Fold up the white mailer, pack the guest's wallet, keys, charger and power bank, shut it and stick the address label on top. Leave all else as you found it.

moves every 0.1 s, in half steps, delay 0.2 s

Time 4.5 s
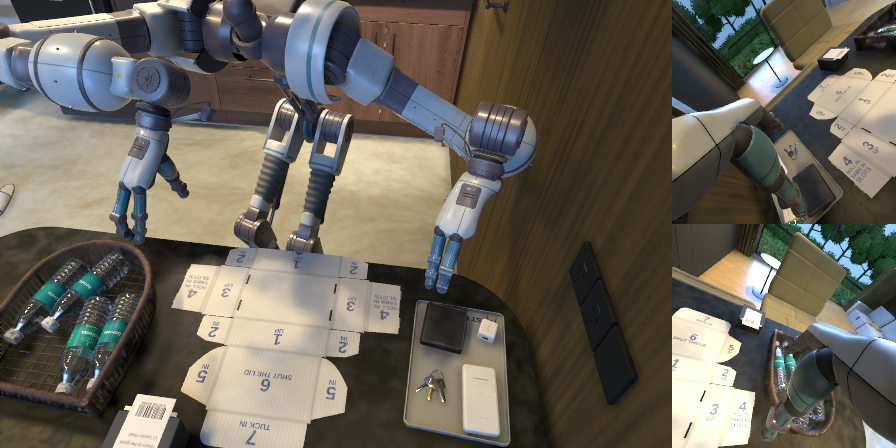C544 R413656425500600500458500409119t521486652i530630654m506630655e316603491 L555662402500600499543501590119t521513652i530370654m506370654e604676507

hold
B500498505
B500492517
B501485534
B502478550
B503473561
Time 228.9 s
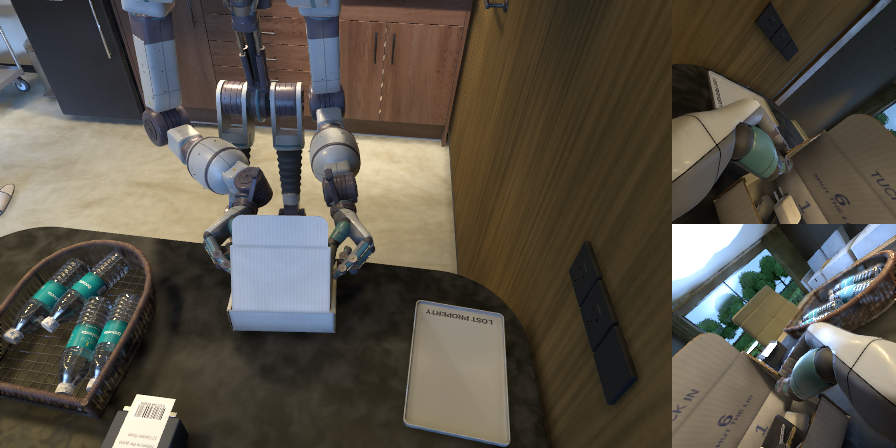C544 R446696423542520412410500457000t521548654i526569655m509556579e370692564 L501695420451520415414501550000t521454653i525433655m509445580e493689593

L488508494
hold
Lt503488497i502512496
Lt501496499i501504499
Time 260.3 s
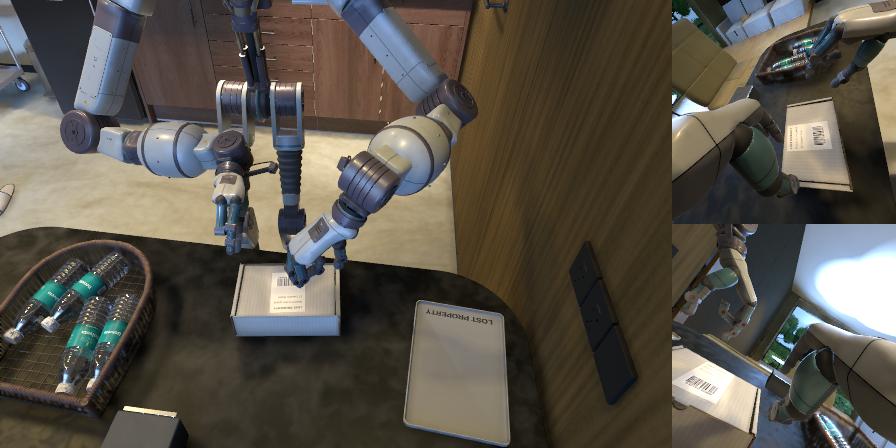C544 R441679429502571430502430429029t520519654i523583655m509555593e330671524 L499678407509599512589486544043t521485653i521398654m508446593e571642505

R486492503e489492505 L594460507
R500504502500502500500e502502502 L561480505
Rt500501500 L525494501
hold
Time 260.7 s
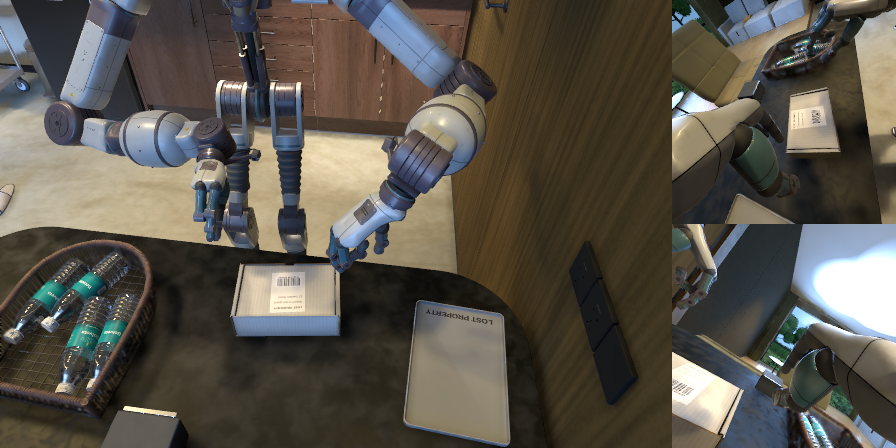C544 R436674430502571430502430429016t521532653i523583655m509555593e325668525 L517669409509599512589486544043t522485653i522399655m508446593e580634511

hold
hold
hold
R502504502
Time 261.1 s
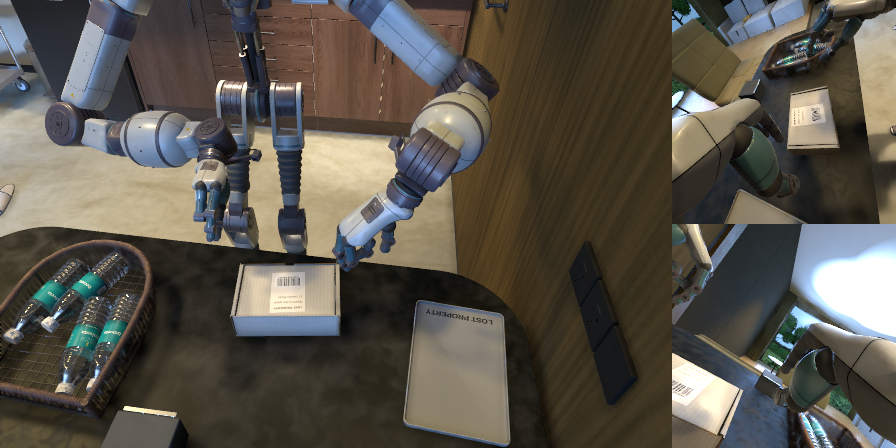C544 R435674430501571429501429429016t521533653i523583655m509555593e325668525 L517669409509599513589486544043t522485653i522399655m508446593e580634510

R503504503 L500506502
hold
hold
hold
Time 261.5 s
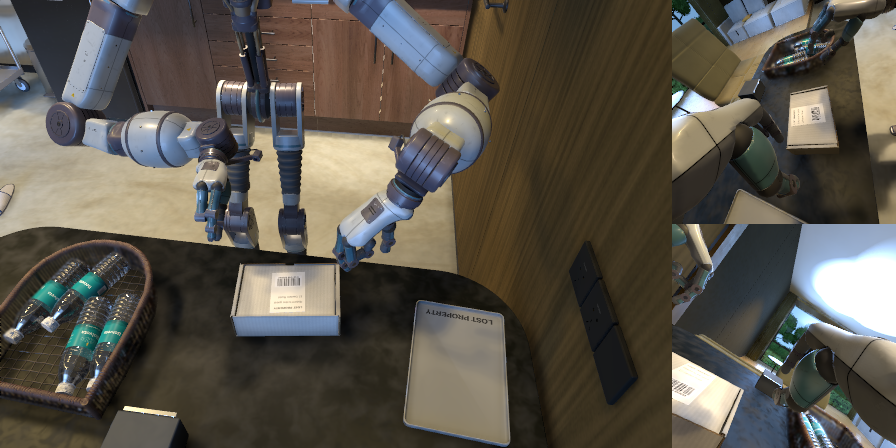C544 R436675430501571429501429429016t521533653i523583655m509555593e325669525 L517670409509599513589486544043t522485653i522399655m508446593e580634511

hold
hold
hold
hold
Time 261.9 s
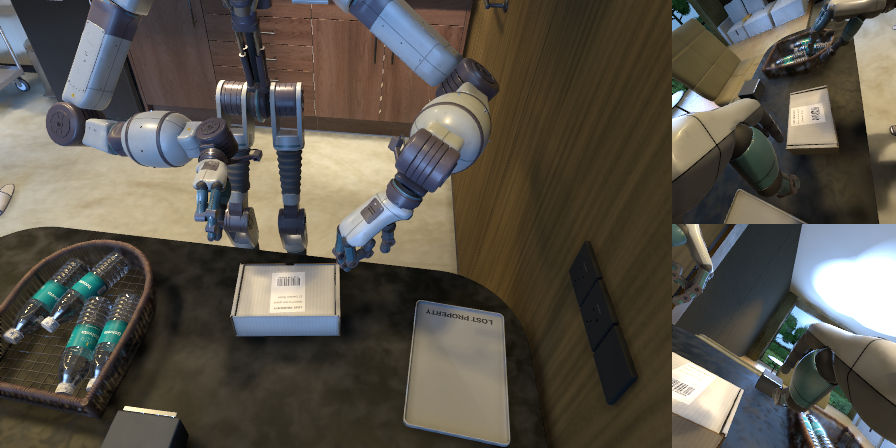C544 R436675430501571429501429429016t521533653i523583655m509555593e325669525 L517670409509599513589486544043t522485653i522399655m508446593e580634511

hold
hold
hold
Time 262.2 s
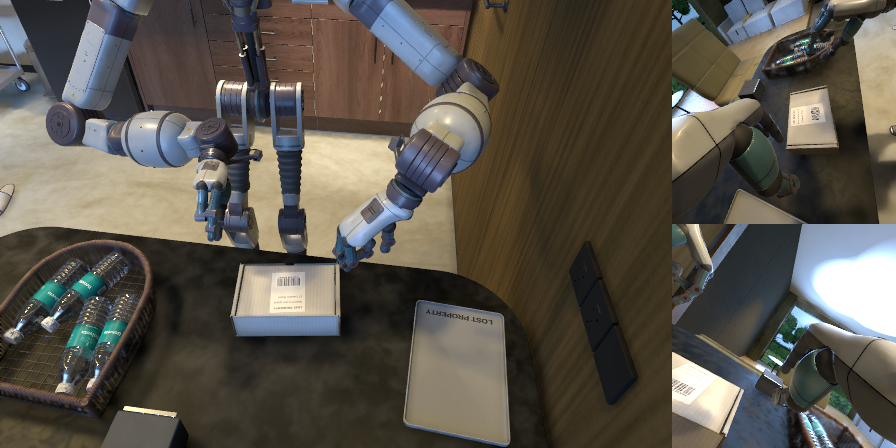C544 R436675430501571429501429429016t521533653i523583655m509555593e325669525 L517670409509599513589486544043t522485653i522399655m508446593e580634511

hold
hold
hold
L500500500
done
